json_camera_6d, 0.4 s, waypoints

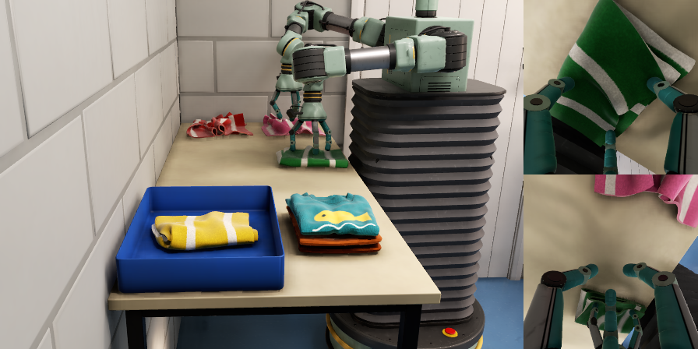R 95 -209 1901, -1 95 31, 99 6 -16, 43, tips 0 -29 146, 25 14 147, -26 15 147. L 164 -86 1748, 1 99 15, -90 -6 42, 116, tips 0 66 147, 57 -33 147, -57 -33 147. Base. Camera 506, 1 -95 -31
{"right": {"position": [0.095, -0.209, 1.901], "rotation": [0.171, -0.309, 0.936, 0.985, 0.061, -0.160], "gripper": 0.043, "thumb": [0.000, -0.029, 0.146], "index": [0.025, 0.014, 0.147], "middle": [-0.026, 0.015, 0.147]}, "left": {"position": [0.164, -0.086, 1.748], "rotation": [-0.426, 0.136, -0.894, -0.905, -0.056, 0.423], "gripper": 0.116, "thumb": [0.000, 0.066, 0.147], "index": [0.057, -0.033, 0.147], "middle": [-0.057, -0.033, 0.147]}, "base": [0.000, 0.000, 0.000]}

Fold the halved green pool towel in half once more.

{"right": {"position": [0.095, -0.210, 1.901], "rotation": [0.171, -0.309, 0.936, 0.985, 0.061, -0.160], "gripper": 0.043, "thumb": [0.000, -0.030, 0.146], "index": [0.025, 0.014, 0.147], "middle": [-0.025, 0.014, 0.147]}, "left": {"position": [0.164, -0.082, 1.752], "rotation": [-0.418, 0.139, -0.898, -0.908, -0.057, 0.414], "gripper": 0.116, "thumb": [0.000, 0.066, 0.147], "index": [0.057, -0.033, 0.147], "middle": [-0.057, -0.033, 0.146]}, "base": [0.000, 0.000, 0.000]}
